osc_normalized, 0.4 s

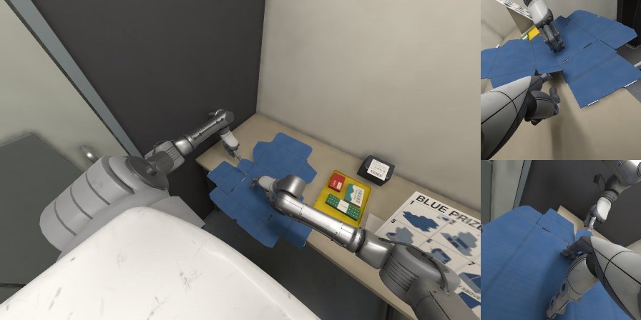R 471 208 796, 1 3 -100, 19 98 3, 104, tips 9 -11 133, 25 113 135, 6 114 135, -11 113 131. L 561 503 806, -1 19 -98, -9 98 19, 0, tips 29 -91 94, 29 -155 104, 6 -44 70, -11 -41 63. Base. Head 39 50. Camera 113 51 1506, 50 41 -77, 63 -78 0

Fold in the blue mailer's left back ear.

[0.000, 0.000, 0.000, 0.000, 0.000, 0.000, -0.79, 0.000, 0.006, 0.000, 0.000, 0.000, 0.000, 0.000, -0.007, -0.002, 0.000, 0.000, 0.000, -0.084, -0.227, 0.143, -0.029, -0.003, -0.221, 1.00, 0.000, 0.000, 0.000, 0.000, 0.000, 0.000, 0.000, 0.000, 0.000, 0.000, 0.000, 0.000, 0.000, 0.000, 0.000, 0.000, 0.000]
